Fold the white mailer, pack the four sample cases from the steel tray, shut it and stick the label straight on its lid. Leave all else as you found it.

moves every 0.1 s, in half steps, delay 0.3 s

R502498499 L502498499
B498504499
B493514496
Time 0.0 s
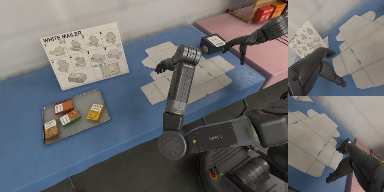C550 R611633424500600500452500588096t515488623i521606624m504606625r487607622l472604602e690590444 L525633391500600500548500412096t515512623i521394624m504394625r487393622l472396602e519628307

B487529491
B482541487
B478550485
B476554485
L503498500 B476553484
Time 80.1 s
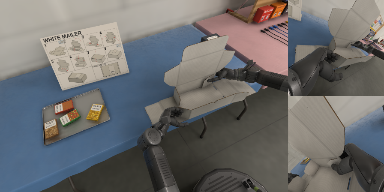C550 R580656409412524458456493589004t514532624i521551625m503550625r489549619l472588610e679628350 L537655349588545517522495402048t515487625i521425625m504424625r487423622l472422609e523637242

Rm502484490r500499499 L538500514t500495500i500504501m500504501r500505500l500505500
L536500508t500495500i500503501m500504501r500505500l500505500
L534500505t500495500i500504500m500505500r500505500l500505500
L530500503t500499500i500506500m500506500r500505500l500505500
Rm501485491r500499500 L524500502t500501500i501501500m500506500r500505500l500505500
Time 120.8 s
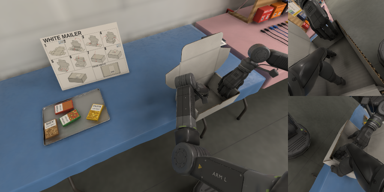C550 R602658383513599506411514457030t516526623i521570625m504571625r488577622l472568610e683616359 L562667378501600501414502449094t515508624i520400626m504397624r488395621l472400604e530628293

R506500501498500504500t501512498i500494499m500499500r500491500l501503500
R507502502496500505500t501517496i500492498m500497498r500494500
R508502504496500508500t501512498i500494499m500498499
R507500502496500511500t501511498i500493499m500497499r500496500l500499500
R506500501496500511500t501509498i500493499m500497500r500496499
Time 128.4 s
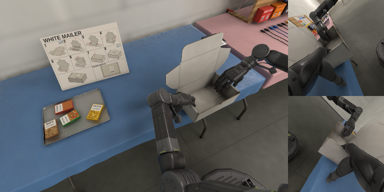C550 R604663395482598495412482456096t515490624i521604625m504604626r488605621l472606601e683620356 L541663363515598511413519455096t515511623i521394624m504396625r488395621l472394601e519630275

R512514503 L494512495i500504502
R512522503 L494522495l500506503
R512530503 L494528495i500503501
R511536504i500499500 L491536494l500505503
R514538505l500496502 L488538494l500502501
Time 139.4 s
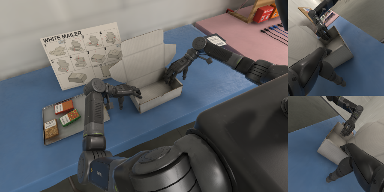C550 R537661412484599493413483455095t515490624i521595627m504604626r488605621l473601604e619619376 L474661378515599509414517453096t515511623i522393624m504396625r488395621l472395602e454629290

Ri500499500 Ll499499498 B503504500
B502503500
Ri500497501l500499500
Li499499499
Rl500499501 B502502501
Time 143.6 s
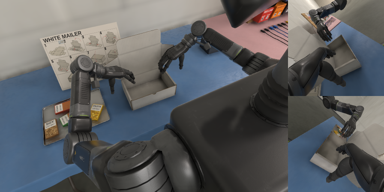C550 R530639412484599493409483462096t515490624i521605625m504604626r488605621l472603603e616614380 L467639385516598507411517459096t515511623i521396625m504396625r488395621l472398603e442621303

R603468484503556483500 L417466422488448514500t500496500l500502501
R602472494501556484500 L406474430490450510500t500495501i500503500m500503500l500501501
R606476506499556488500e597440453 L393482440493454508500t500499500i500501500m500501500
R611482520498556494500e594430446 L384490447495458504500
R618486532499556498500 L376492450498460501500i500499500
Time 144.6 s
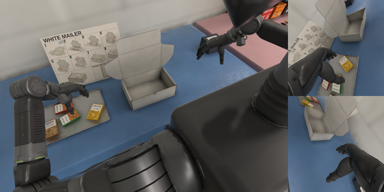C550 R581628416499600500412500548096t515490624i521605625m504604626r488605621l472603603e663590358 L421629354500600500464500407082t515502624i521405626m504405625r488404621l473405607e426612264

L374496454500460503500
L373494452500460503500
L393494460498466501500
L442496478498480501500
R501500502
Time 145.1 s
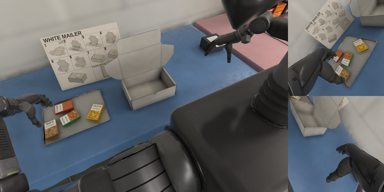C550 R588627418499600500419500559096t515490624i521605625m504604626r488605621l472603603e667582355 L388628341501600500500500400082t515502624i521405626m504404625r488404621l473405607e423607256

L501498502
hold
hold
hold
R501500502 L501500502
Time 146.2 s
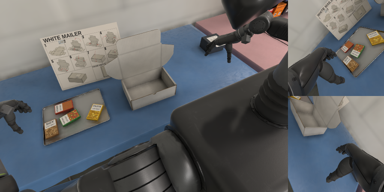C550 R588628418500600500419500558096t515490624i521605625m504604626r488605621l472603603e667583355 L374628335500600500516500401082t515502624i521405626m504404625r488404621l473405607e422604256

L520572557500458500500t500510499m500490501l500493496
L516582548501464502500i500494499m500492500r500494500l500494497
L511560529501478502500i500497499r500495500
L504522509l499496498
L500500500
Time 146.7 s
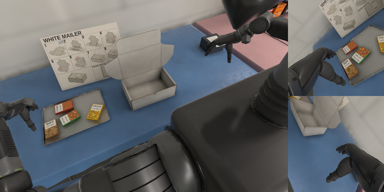C550 R588628418500600500419500558096t515490624i521605625m504604626r488605621l472603603e667582355 L376638344500600500538500408096t515510624i521397625m504396626r488398621l473400605e424609259

hold
hold
hold
L500538500
L500574500
L502588499
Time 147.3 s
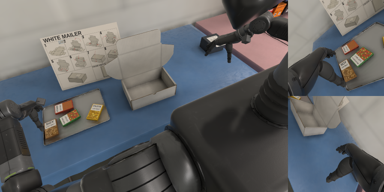C550 R588628418500600500419500558096t515490624i521605625m504604626r488605621l472603603e667582355 L377643347500600500544500410096t515512623i521395624m504394625r488393621l472396602e426613260

L500574500
L502562499
L502548499
L500528500
hold
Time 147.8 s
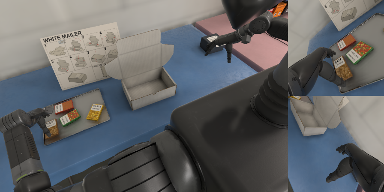C550 R588628418500600500419500558096t515490624i521605625m504604626r488605621l472603603e667582355 L377659347500600500544500410096t515512623i521395624m504394625r488393621l472396602e430618261

hold
hold
hold
hold
L499498498
hold
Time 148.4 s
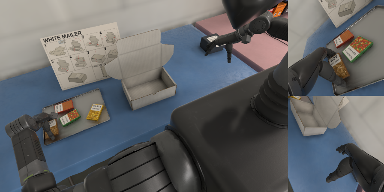C550 R588628418500600500419500558096t515490624i521605625m504604626r488605621l472603603e667582355 L377666347500600500544501410096t515512623i521395624m504394625r488393621l472396602e431621261

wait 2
Lt500496501i500502501m500505500r500505500l500503502
hold
Lt500496501i500503501m500505500r500505500l500504502
Lt499493501i500505501m500505500r500505500l500504502
Lm500505500r500505500
Lt500493501m500501500l500499500
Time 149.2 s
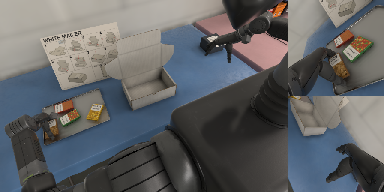C550 R588628418500600500419500558096t515490624i521605625m504604626r488605621l472603603e667582355 L377666347500600500544500410096t516509624i521396625m504398625r488397621l472398604e431621261

Lt500479503i500508502m500504500l500502501
Lt501465502i499515503m501508501r500505501
Lt500461501i499519504m501510501r500506501
Lt500462500i499520503m501512501r500507501
L500498500t500463500i500521503m500513500l500499500
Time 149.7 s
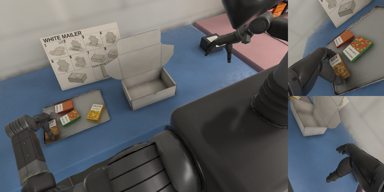C550 R588628418500600500419500558096t515490624i521605625m504604626r488605621l472603603e667582355 L377666347500600500544500410092t516506624i521399625m504400625r488401621l472401605e431621261

hold
Lt499463500
hold
L502482499
L502452499
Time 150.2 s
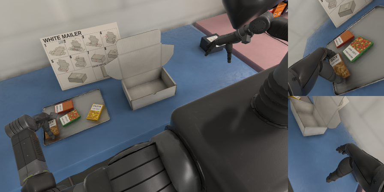C550 R588628418500600500419500558096t515490624i521605625m504604626r488605621l472603603e667582355 L377666347500600500544500410090t516504625i521399626m503400625r487400621l473404607e431621261

L500414500
L500382500
L533392508500510500500
L586434519500526500500
L627472531499538498500
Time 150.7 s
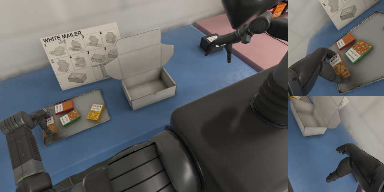C550 R588628418500600500419500558096t515490624i521605625m504604626r488605621l472603603e667582355 L377657347500600500544501410090t516505625i521400626m503400625r487400621l472404606e429618260

L638486532499542498500t498463500m501511500r501507501
L642488534500544500500
L639488534500544500500e514522522
L638486535500542497500
L639486534500542497500
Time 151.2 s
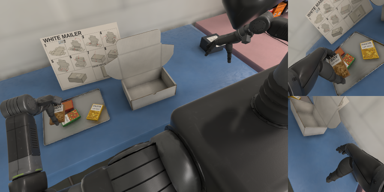C550 R588628418500600500419500558096t515490624i521605625m504604626r488605621l472603603e667582355 L399641352499600500523500403090t516505625i521400626m503400625r487400621l472404606e428615258

L642486534499544498500
L637486533500544500500
L632488541502546499500
L628492555500550497500
L621494570499554498500
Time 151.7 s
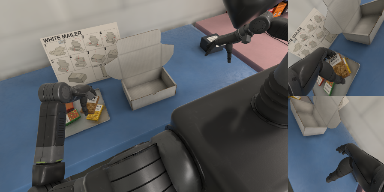C550 R588628418500600500419500558096t515490624i521605625m504604626r488605621l472603603e667582355 L436638361499600500484500401090t515505625i521400626m504400625r488400621l472404606e431620267

L620496578500558500500
L617498581502558499500
L617498581502558499500e563490620
L615496579502558499500e573480620
L615496579502558499500
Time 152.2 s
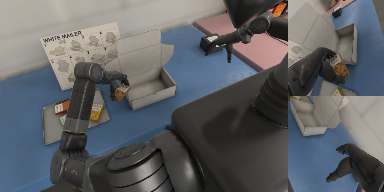C550 R588628418500600500419500558096t515490624i521605625m504604626r488605621l472603603e667582355 L468636377499600500441499419090t515505625i521400626m504400625r488400621l472404606e437622293

L591496560502544499500
L546498528502522499500
hold
hold
hold
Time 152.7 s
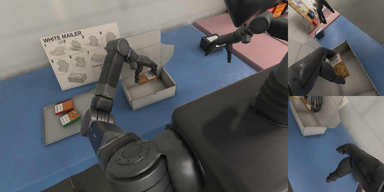C550 R588628419500600500419500558096t515490624i521605625m504604626r488605621l472603603e667582355 L498636398500600500409500458090t515505625i521400626m504400625r488400621l472404606e455616322

hold
L499534498
L498570497
L496592495
L498590497
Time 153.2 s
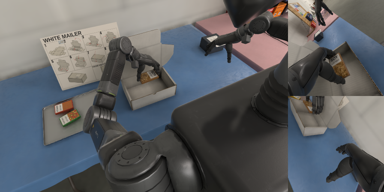C550 R588628419500600500419500558096t515490624i521605625m504604626r488605621l472603603e667582355 L498636399500600500409500460090t515505625i521400626m504400625r488400621l472404606e456616323

L498584497
L499574498
L499554498
L499532498
L500514497
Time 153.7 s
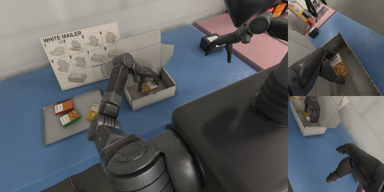C550 R588628419500600500419500558096t515490624i521605625m504604626r488605621l472603603e667582355 L498657399500600500409500459090t515505625i521400626m504400625r488400621l472404606e458623318

hold
Lt500464500i500519503m500512500
hold
Lt500473501i500514502m500509500r500506501
Lt500491501i500505501m500503500r500502500
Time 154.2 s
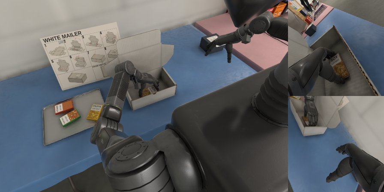C550 R588628419500600500419500558096t515490624i521605625m504604626r488605621l472603603e667582355 L498666399500600500409500459090t515505625i521400626m504400625r488400621l472404606e460625317

Lt500501500i500499500m500499500r500499500
Li500498500m500498500r500498500l500499499
Lt500501500i500498499m500498500r500498500l500498499
Lt500501500m500497500r500497500l500497499
Lt500505499i500495498m500494500r500493499l500494497
Lt500511495i500487494m500490497r500489496l500491494
Lt500511494i500485492m500492496r500491497l500491494
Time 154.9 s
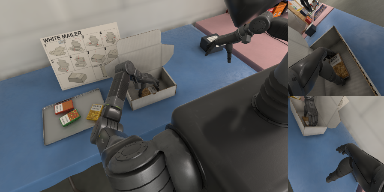C550 R588628419500600500419500558096t515490624i521605625m504604626r488605621l472603603e667582355 L498666399500600500409500459095t515508624i521397625m504398625r488398621l473403606e460626317

Lt500506497i500487494l499491495
Li500497498
Li500502501l499495497
hold
Lt500500499
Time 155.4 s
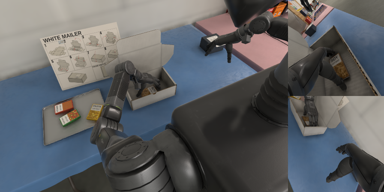C550 R588628419500600500419500558096t515490624i521605625m504604626r488605621l472603603e667582355 L498666399500600500409500459096t515520619i521385620m504388622r488387618l473394601e460626317

hold
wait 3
L499494498
L499476498
L499452498
L499424498
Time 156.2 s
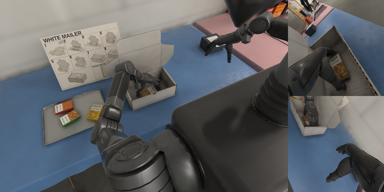C550 R588628419500600500419500558096t515490624i521605625m504604626r488605621l472603603e667582355 L498666399500600500409500459096t515519619i521387621m504388621r488386618l472390599e460626317

L498404497
L499388498
L491394494
L456426478500498500500
L416464460500496500500
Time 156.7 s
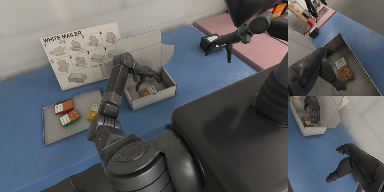C550 R588628419500600500419500558096t515490624i521605625m504604626r488605621l472603603e667582355 L498652399500600501409501459096t515519619i521387621m504388621r488386618l472390599e458622319

L386488447500494500500
L377496444500494500500
L374500444497494500500
L377498444497494500500
L377498444500494500500
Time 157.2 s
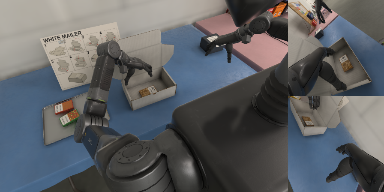C550 R588628419499600500419500558096t515490624i521605625m504604626r488605621l472603603e667583355 L484636392500600501410500457096t515519619i521387621m504388621r488386618l472390599e447617314

L377498444500494500500
L377500444498494501500
L376502447498494501500
L375510455500492500500
L371518466500490500500
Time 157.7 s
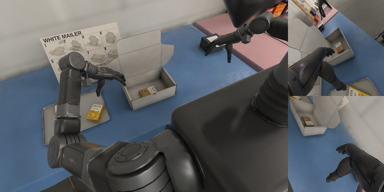C550 R588628419499600500419500558096t515490624i521605625m504604626r488605621l472603603e667582355 L452636377500600501412501452096t515519619i521387621m504388621r488386618l472390599e434615297

L371520471500492500500
L371520473498492501500
L370520472498490501500
L381520473500490503500
L425512483
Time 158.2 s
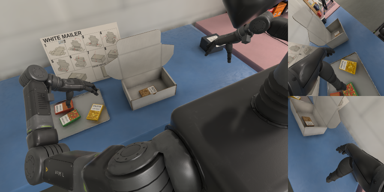C550 R588628418500600500419500558096t515490624i521605625m504604626r488605621l472603603e667582355 L419639366501600501416501446096t515519619i521387621m504388621r488386618l472390599e426609288

L472504493
hold
hold
hold
L500498500
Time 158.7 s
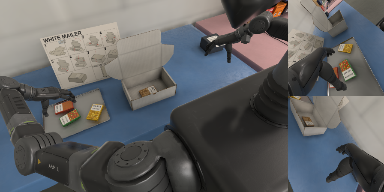C550 R588628419500600500419500558096t515490624i521605625m504604626r488605621l472603603e667582355 L395643360501600501419501441096t515519619i521387621m504388621r488386618l472390599e424601293

L500518500
L501556502
L502580503
L502580503
L501568502
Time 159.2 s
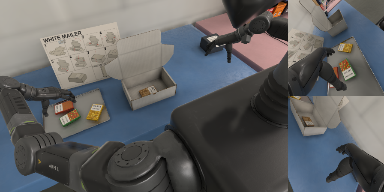C550 R588628419500600500419500558096t515490624i521605625m504604626r488605621l472603603e667582355 L395645361500600500419500441096t515519619i521387621m504388621r488386618l472390599e424601293

L502556499
L502536499
hold
hold
hold
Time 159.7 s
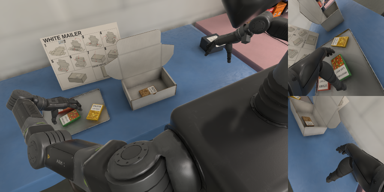C550 R588628419500600500419500558096t515490624i521605625m504604626r488605621l472603603e667582355 L396664361500600500419500441096t515519619i521387621m504388621r488386618l472390599e428605297

hold
Lt500495503i500507504m500504503r500506503l500508505
hold
Lt500495503i500507504m500504503r500506503
Lt500495502i500505502m500505502r500505501l500504502
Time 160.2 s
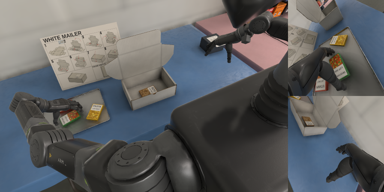C550 R588628419500600500419500558096t515490624i521605625m504604626r488605621l472603603e667582355 L396666361500600500419500441096t515519619i521387621m504388622r488387618l472391599e428606298

Lt500495502i500504501m500506501r500505501l499505502
Lt500495502i500505501m500506501r500505500l499505502
Li500505500m500505500r500505500l499505502
Lt500496501i500505500m500504500r500505500l500506501
Lt500499500i500499500m500504499r500505500l500505501
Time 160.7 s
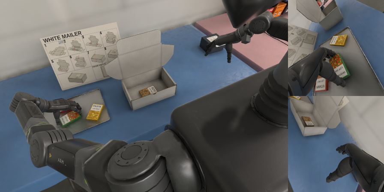C550 R588628419500600500419500558096t515490624i521605625m504604626r488605621l472603603e667582355 L396666361500600500419500441096t515511623i521398625m504396625r488396622l473406607e428606298

Lm500504500r500505500l500502500
Li500499500m500505500r499500500l499499499
Lt500485503i500509501m500502500r500502500l499488496
Lt500470504i500516502m500505501r500503501
Lt501459502i499520502m501509500r500505501
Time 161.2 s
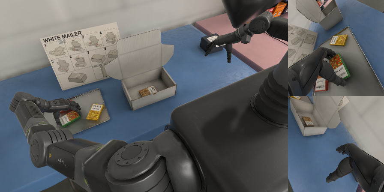C550 R588628419500600500419500558096t515490624i521605625m504604626r488605621l472603603e667582355 L396666361500600500419500441095t515510623i521399625m504402625r488403621l474417611e428606298

Lm501510500r500506501
Lt500462501i499521502m501511500
Ll499497499
hold
hold
hold
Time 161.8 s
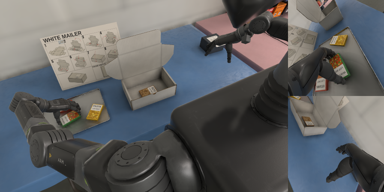C550 R588628419500600500419500558096t515490624i521605625m504604626r488605621l472603603e667582355 L396666361499600500419500441090t516506625i521401625m504401625r487402622l474408608e428606298

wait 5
Lt499463501m500511500r501506501
L499484498
L499458498
L499424498
L502392499
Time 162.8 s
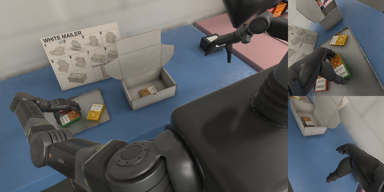C550 R588628419500600500419500558096t515490624i521605625m504604626r488605621l472603603e667582355 L396666361499600500419500441090t516506625i521402625m504401625r487402622l473406607e428606298

L527392503
L569420513502504499500e492508469
L609456519499508498500e503526470
L625472525499510498500
L631476525499510498500
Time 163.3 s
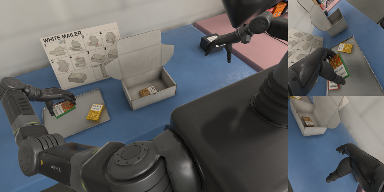C550 R588628419500600500419500558096t515490624i521605625m504604626r488605621l472603603e667582355 L399644362499600501419500441090t515506625i521402625m503401625r487402622l473406607e425603292

L631476525500510497500
L630482531500510497500
L626488539502508499500
L624494547500506500500
L622496551500506500500
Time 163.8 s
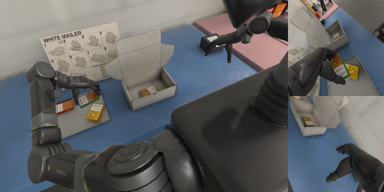C550 R588628419500600500419500558096t515490624i521605625m504604626r488605621l472603603e667582355 L431637369499600500414500449090t515506625i521402625m503401625r487402622l473406607e428611289

L622498554500506497500
L622498554500506497500
L620498551502506499500t498464501i500521502m501511500
L620498551502506499500
L622498551500506500500
